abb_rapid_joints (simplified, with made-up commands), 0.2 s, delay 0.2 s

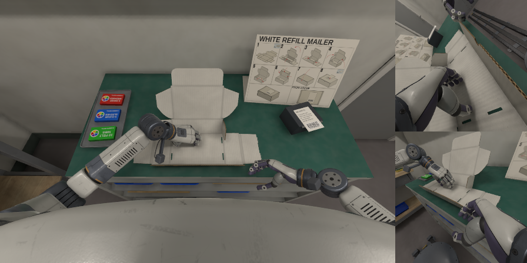R joints -36 53 -4 114 103 -38 -23, 278 -213 854, -26 67 -69, 93 36 0, 42, tips 15 18 124, 21 75 125, 4 75 125, -13 76 122, -27 78 110. L joints 17 27 -44 103 47 -62 -47, 440 50 820, 21 4 -98, -9 100 2, 66, tips 15 -6 125, 21 -87 126, 4 -88 126, -13 -88 121, -28 -90 109. Torso joints 791. Base. Head 0 60. Camera 113 1 1486, 50 0 -86, 0 -100 0
T_ROB_R: MoveAbsJ [-36.0,52.6,-4.0,114.2,103.4,-38.4,-23.2], v10, fine, tool0;
T_ROB_R: g_MoveTo 41.7;
T_ROB_R: Set_thumb [15.4,18.3,124.1];
T_ROB_R: Set_index [20.6,74.8,125.3];
T_ROB_R: Set_middle [3.9,75.4,124.9];
T_ROB_R: Set_ring [-12.6,75.9,121.8];
T_ROB_R: Set_little [-27.4,77.6,109.6];
T_ROB_L: MoveAbsJ [17.0,27.0,-44.1,103.0,47.1,-61.7,-47.0], v10, fine, tool0;
T_ROB_L: g_MoveTo 66.3;
T_ROB_L: Set_thumb [15.2,-6.2,124.7];
T_ROB_L: Set_index [20.7,-87.5,125.6];
T_ROB_L: Set_middle [4.1,-87.7,125.5];
T_ROB_L: Set_ring [-12.6,-88.2,121.4];
T_ROB_L: Set_little [-27.7,-89.6,109.0];
Set_torso [790.7];
Set_base [0.0,0.0,0.0];
Set_head [0.1,59.9];

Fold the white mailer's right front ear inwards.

T_ROB_R: MoveAbsJ [-27.7,49.9,-13.1,114.9,90.7,-33.0,-9.5], v200, fine, tool0;
T_ROB_R: g_MoveTo 41.8;
T_ROB_R: Set_thumb [15.3,18.1,124.1];
T_ROB_R: Set_index [20.6,74.3,125.3];
T_ROB_R: Set_ring [-12.4,75.2,121.7];
T_ROB_R: Set_little [-28.1,76.9,109.3];
T_ROB_L: MoveAbsJ [17.3,26.1,-45.0,101.6,45.3,-62.3,-46.4], v30, fine, tool0;
T_ROB_L: g_MoveTo 71.2;
T_ROB_L: Set_thumb [15.3,-6.0,124.7];
T_ROB_L: Set_index [22.7,-96.4,124.6];
T_ROB_L: Set_middle [4.2,-87.5,125.5];
T_ROB_L: Set_ring [-12.6,-88.1,121.4];
T_ROB_L: Set_little [-27.6,-89.5,109.1];
Set_base [0.0,-0.1,0.0];
